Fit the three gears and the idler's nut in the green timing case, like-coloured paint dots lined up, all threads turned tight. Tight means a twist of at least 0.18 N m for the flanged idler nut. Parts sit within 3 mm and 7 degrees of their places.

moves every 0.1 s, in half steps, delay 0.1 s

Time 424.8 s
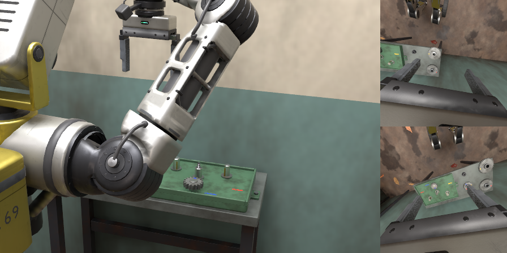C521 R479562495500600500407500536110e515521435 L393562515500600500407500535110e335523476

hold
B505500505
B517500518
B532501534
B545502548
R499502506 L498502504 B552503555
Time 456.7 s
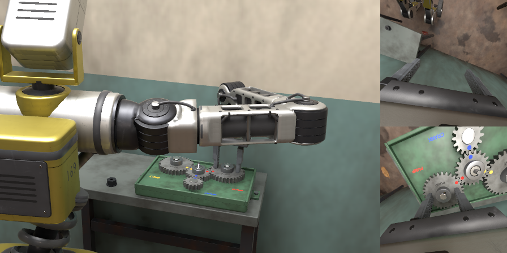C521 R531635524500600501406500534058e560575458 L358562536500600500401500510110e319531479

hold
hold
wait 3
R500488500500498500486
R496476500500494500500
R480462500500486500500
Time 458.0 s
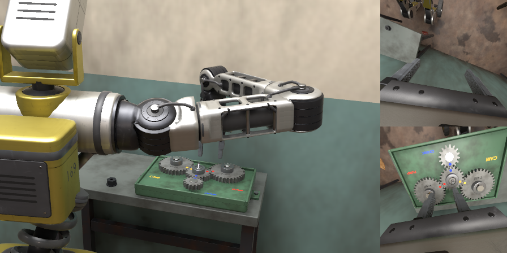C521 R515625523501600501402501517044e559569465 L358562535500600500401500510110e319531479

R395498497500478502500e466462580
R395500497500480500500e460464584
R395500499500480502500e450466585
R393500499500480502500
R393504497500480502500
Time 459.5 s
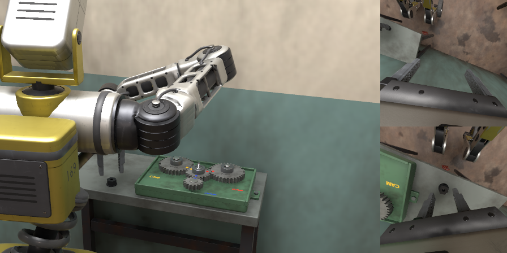C521 R450640521500600500406500465044e518561518 L358562536500600500401500510110e319531479

R500504500
hold
hold
hold
R502508500
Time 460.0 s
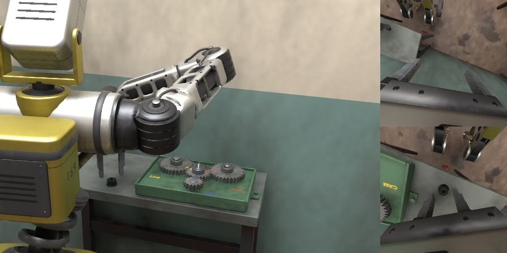C521 R450641521500600500406500466044e518561518 L358562536500600500401500510110e319531479

R502518500
R500522500
R500522500
R500516502
R500510502
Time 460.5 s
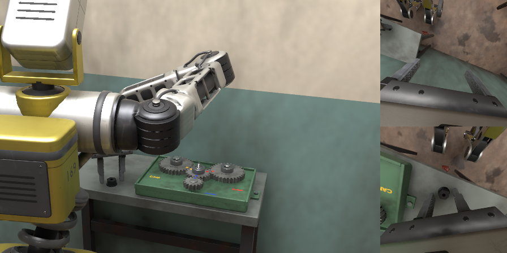C521 R451646521500600500406500466044e518564519 L358562536500600500401500510110e319531479

R500504500
hold
R500500500500500500469
hold
hold
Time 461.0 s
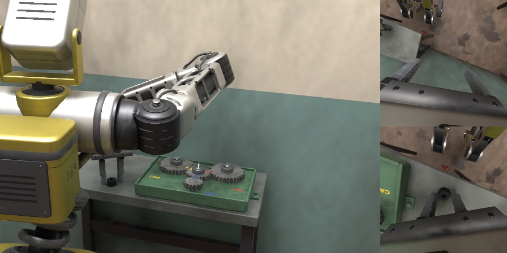C521 R451647521500600500406500466024e518565519 L358562536500600500401500510110e319531479

hold
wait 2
R500490500
R500476500500498500500
R504454500e509470489
R512436499500496500500e518460480
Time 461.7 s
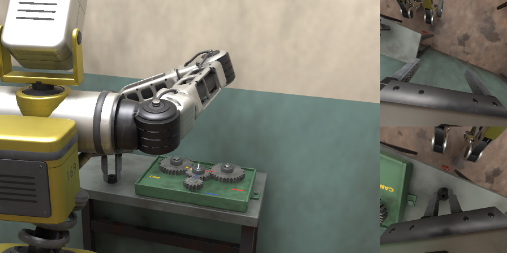C521 R451643521500600500406500465023e518563518 L358562536500600500401500510110e319531479

R530428499e539460466
R550430499500498500500e554470454
R570444499500496500500e571482443
R584462499e576496434
R592478499500496498500e577508428
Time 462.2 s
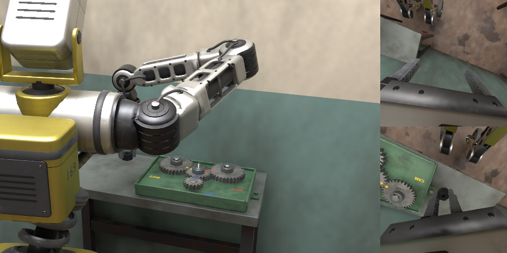C521 R464625521499600500408500462023e531555507 L358562536500600500401500510110e319531479

R594488498500496498500e573516422
R595494500500496498500e568522419
R594500498e558530420
R596502498500498498500e550534419
R595502500500496498500e542532419
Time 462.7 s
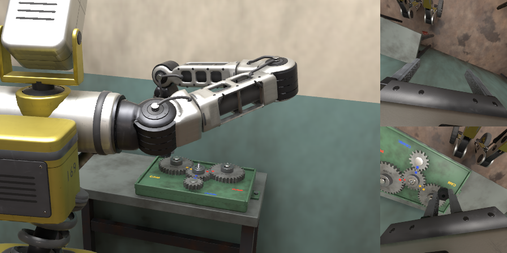C521 R490623520500600500409500459023e551560485 L358562536500600500401500510110e319531479

R587502501500496500500
R572504499
R550504501500498498500
R530506501
R514508501
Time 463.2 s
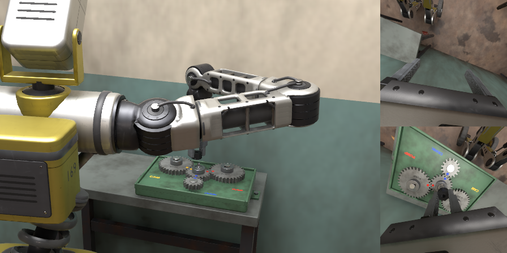C521 R509624520500600500410500456023e558568468 L358562535500600500401500510110e319531479

R504510500
R500510500
hold
hold
hold
R500504502
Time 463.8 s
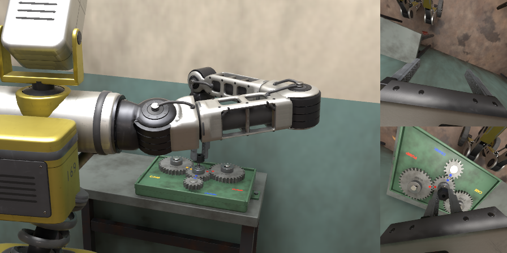C521 R511626520500600500410500456023e559569466 L358562536500600500401500510110e319531479

R498508502
R498510500
R500510500
R500510500
R500512500
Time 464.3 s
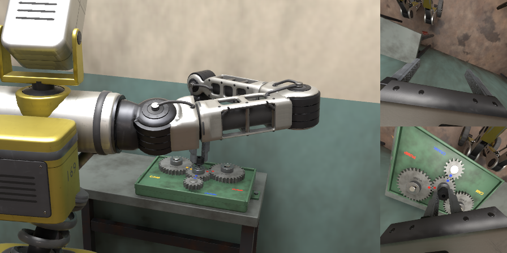C521 R510628520500600500410500456023e559570467 L358562535500600500401500510110e319531479

R500510500
R500508500
hold
hold
R500504500500534500500
R500504500500570500500
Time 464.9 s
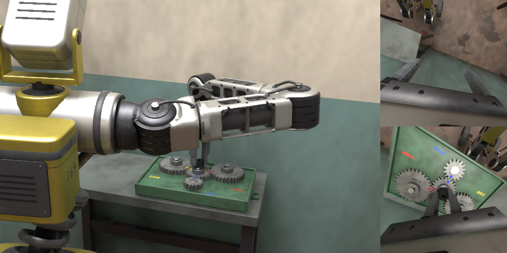C521 R511630520500600500410500456023e559570467 L358562535500600500401500510110e319531479

R500504500500592500500e498498502
R498504500500604500500
R498504500500608500500
R498504500500610500500
R498504500500610500500e498494502
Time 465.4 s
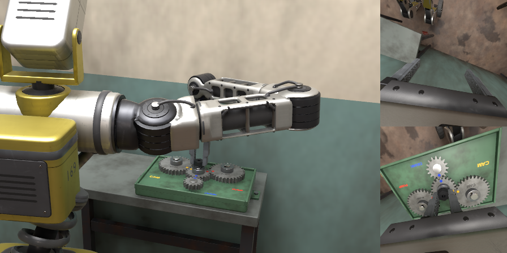C521 R511630520500600500408500539023e559570467 L358562535500600500401500510110e319531479

R498502500500610500500
R498502500500610500500
R498502500500610500500
R498502502500610500500
R498502502500610500500e498496504
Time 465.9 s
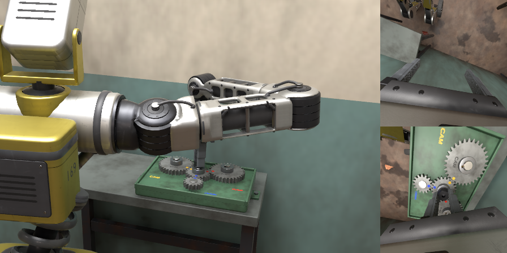C521 R511630520500600500487500599023e559570467 L358562535500600500401500510110e319531479

R498502502500610500500
R498502502500610500500
R498502502500610500500e498494502
R498502502500610500500
R498502502500610500500
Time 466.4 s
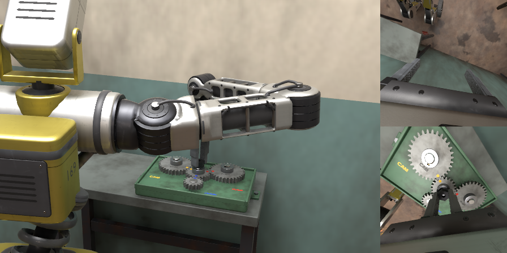C521 R511630520500600500579500561023e559569467 L358562535500600500401500510110e319531479

R498502502500610500500
R498502502500610500500
R498502502500610500500e500498502
R498502502500610500500
R498502502500610500500
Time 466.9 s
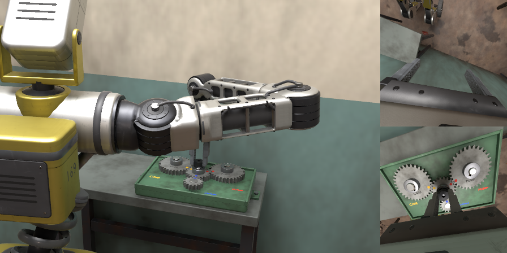C521 R511630520500600500593500462023e559570467 L358562535500600500401500510110e319531479

R498502502500610500500e498492502
R500502502500610500500
R500502502500610500500
R500502502500608500500
R500502502500598500500
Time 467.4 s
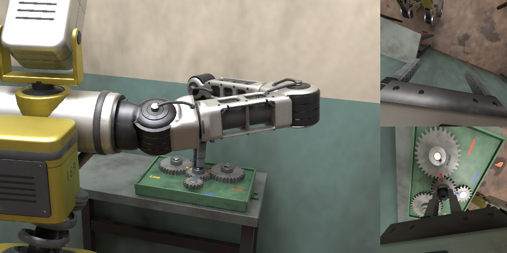C521 R510630520500600500514500401023e559569467 L358562535500600500401500510110e319531479

R500502502500582500500
R500502502500548500500
R500502502500518500500
hold
hold
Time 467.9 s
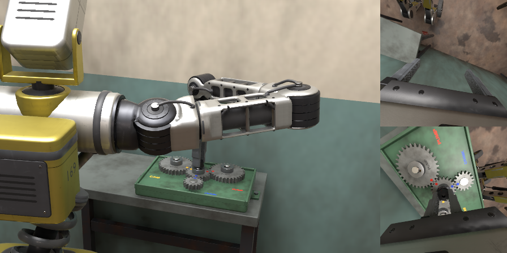C521 R510630520500600500457500410023e559570467 L358562535500600500401500510110e319531479

R500502502500496500511
R500502502500488500500
R500500500500464500500e500492498
R500498500500436500500
R500500500500412500500
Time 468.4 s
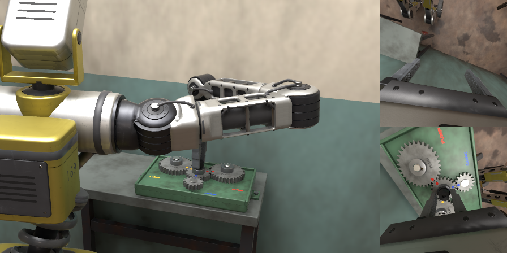C521 R511630520500600500469500405034e559569467 L358562536500600500401500510110e319531479

R500502500500398500500
R500500500500392500500
R500498500500392500500
R500500500500392500500e500496500
R500500500500392500500
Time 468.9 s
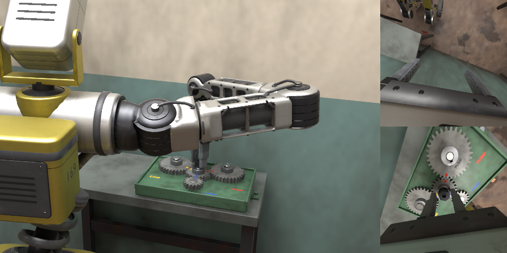C521 R510630520500600500559500420034e559570467 L358562536500600500401500510110e320531479

R500500500500392500500
R500502500500392500500
R500500500500392502500e500498498
R500500500500390500500
R500500500502390500500
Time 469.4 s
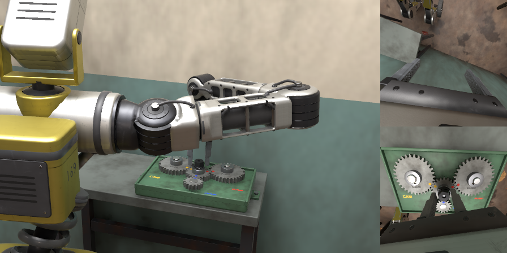C521 R510630520500600499599500510034e559569467 L358562536500600500401500510110e319531479

R500500500500392500500
R500500500500392500500
R500500500500392500500e500498500
R500500500500392500500
R500500500500392500500
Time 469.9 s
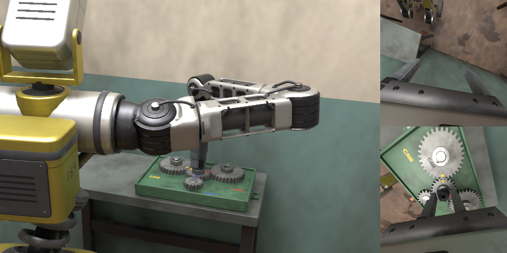C521 R510630520500600500541500591034e559570467 L358562536500600500401500510110e319531479

R500500500500392500500
R500500500500392500500e500494498
R500500500500390500500
R500500500500390500500
R500500500498392500500
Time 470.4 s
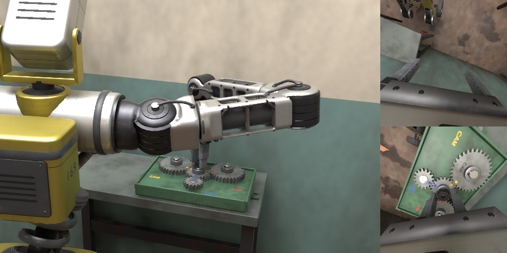C521 R510630520500600501442500581034e559570467 L358562536500600500401500510110e319531479

R500500500500394500500
R500500500500406500500
R500500500500424500479e498494502
R500500500500452500500
R498500500500484500500
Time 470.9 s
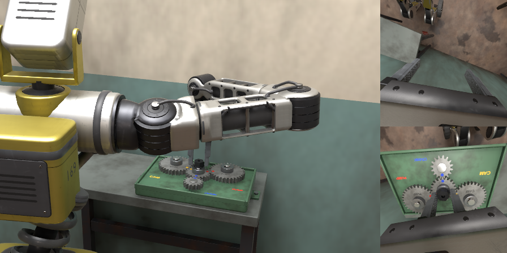C521 R511630520500600500400500503024e559570467 L358562536500600500401500510110e319531479

R498500502500530500500
R498500502500570500500
R498500502500594500500
R498500500500604500500
R498500502502610500500
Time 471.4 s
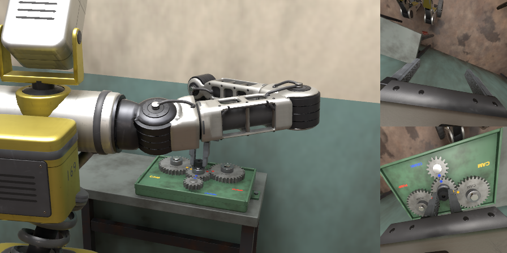C521 R511630520500600500407500538023e559570467 L358562535500600500401500510110e319531479

R498500502500612500500e498494502
R498500502500610500500
R498500502500610500500
R498500502500612500500
R498500502500612500500e498492502
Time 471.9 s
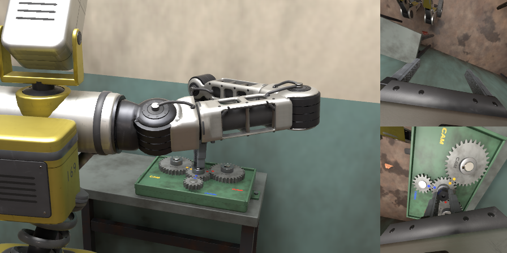C521 R511630520500600500485500599023e559570467 L358562535500600500401500510110e319531479

R498500502500610500500
R498500502500610500500
R498500502500612500500
R498500502500612500500
R498500502500610500500
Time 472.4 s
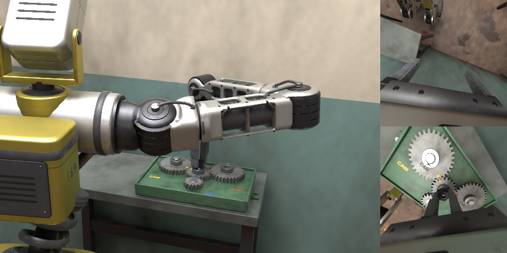C521 R511630520500600500578500562023e559570467 L358562535500600500401500510110e319531479

R498500502500610500500e498496504
R498500502500612500500
R498500502500612500500
R498500502500612500500e498492502
R498500502500610500500
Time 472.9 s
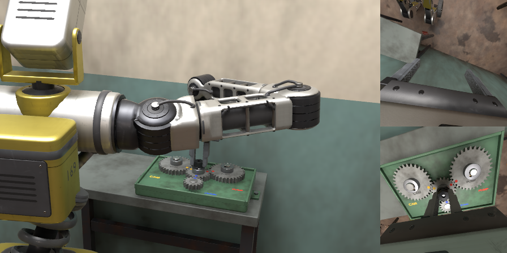C521 R511631520500600500593500464023e559570467 L358562535500600500401500510110e319531479

R498500502500610500500
R498500502500612500500
R498500502500612500500
R500500502500610500500
R500500502500600500500e500492500
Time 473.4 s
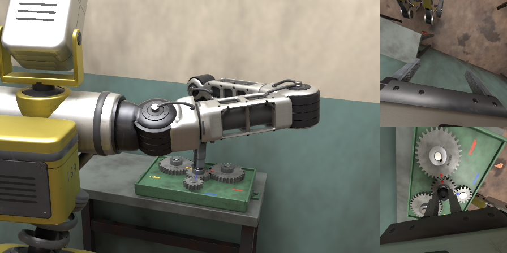C521 R511631520500600500506500400023e559570467 L358562535500600500401500510110e320531479

R498500502500586500500
R498500502500552500500
hold
hold
hold
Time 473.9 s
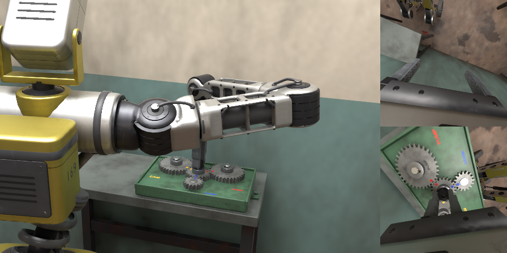C521 R511631520500600500456500410023e559569467 L358562535500600500401500510110e319531479

R500500502500496500511
R500500502500488500500
R500500500500464500500
R500500498500436500500
R500500498500412500500
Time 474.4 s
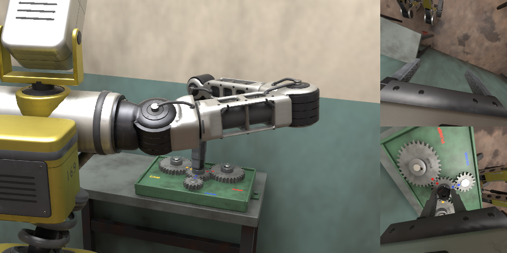C521 R510631520500600500475500403034e559569467 L358562536500600500401500510110e319531479

R500500500500398500500
R500500500500392500500e500500500
R500500500500392500500
R500500500500392500500
R500500500500392500500e500494498
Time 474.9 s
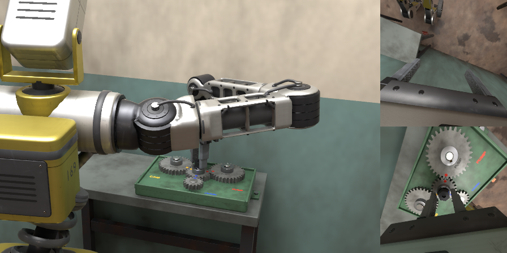C521 R510631520500600500559500419034e559570467 L358562536500600500401500510110e319531479

R500500500500392500500
R500500500500390500500
R500502500500390500500
R500500502500392500500
R500500500500392500500
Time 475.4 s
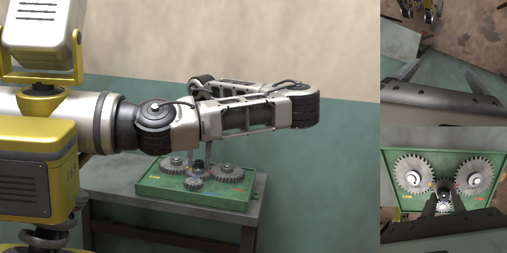C521 R510631520500600500599500511034e559570467 L358562536500600500401500510110e320531479

R500500500500392500500e500498500
R500500500500392500500
R500500500500392500500
R500500500500392500500
R500500500500390500500e500494498
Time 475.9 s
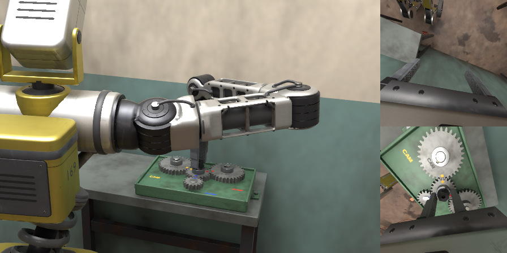C521 R510631520500600500541500591034e559570467 L358562536500600500401500510110e319531479

R500500500500390500500
R500498500500392500500
R500500500500392500500
R500500500500392500500
R500500500500392500500
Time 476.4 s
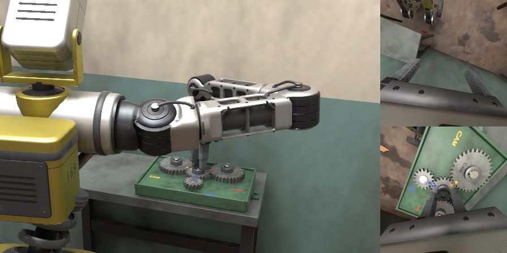C521 R510631520500600500442500581034e559570467 L358562536500600500401500510110e320531479

R500500500500394500500e498494502
R500500500500406500500
R500500500500422498479
R500500500500452498500
R498500500500486500500
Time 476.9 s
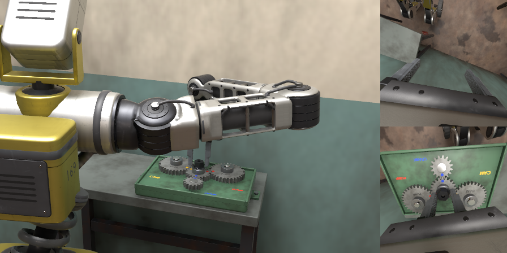C521 R511631520500600500400500503025e559570467 L358562536500600500401500510110e319531479

R500500500500530502500
R500500500500568502500
R498500500500592500500
R498500500500604500500
R498500500500606500500e500494500
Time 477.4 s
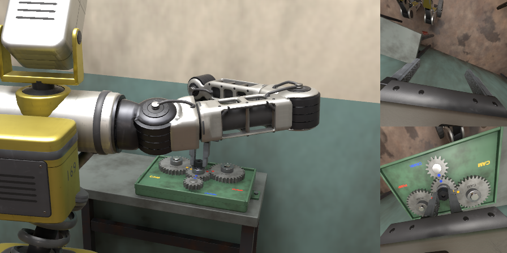C521 R511631520500600500408500539023e559570467 L358562536500600500401500510110e319531479

R498500500500608500500
R498500500500608500500
R496500500500608500500
R496500500500610500500e500496502
R496500500500610502500
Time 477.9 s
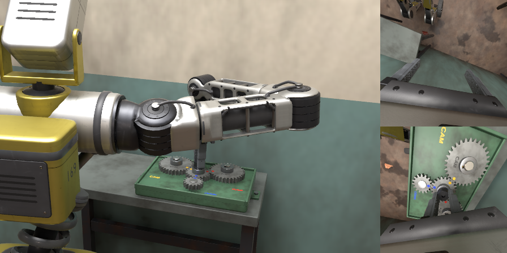C521 R511631520501600500486500599023e559570467 L358562535500600500401500510110e319531479

R496500502500608502500
R496500502500608500500
R496500502502608500500e498496502
R496500502502608500500
R498500504502608500500
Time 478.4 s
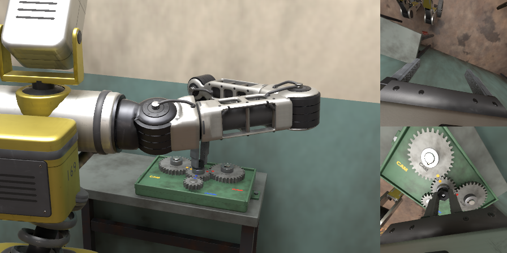C521 R511631520500600499585500553023e559570467 L358562535500600500401500510110e319531479

R498500504502608500500e500494500
R498500504502610500500
R498500504502610500500
R498500504502608500500
R498500504502608500500
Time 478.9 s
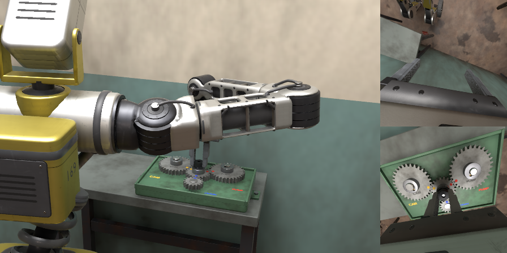C521 R510631520500600499593500463023e559570467 L358562535500600500401500510110e319531479

R500500504500610500500e498494502
R500500504500608500500
R500500504500608498500
R500500502500608498500
R500500502500598498500
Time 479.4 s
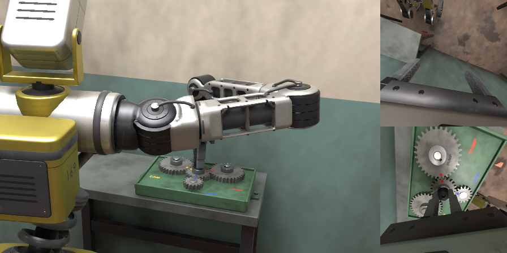C521 R510631520500600500505500400023e559570467 L358562535500600500401500510110e319531479

R500500502500582498500e500496502
R500500502500550500500
hold
hold
hold
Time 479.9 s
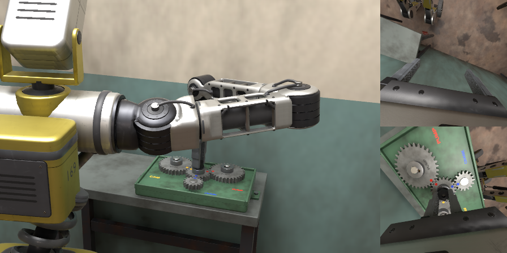C521 R510631520500600500456500410023e559569467 L358562535500600500401500510110e319531479

R500500500500496500511
R500500500500488500500
R500500502500462500500
R500500500500434500500
R500500500500412500500e500496500
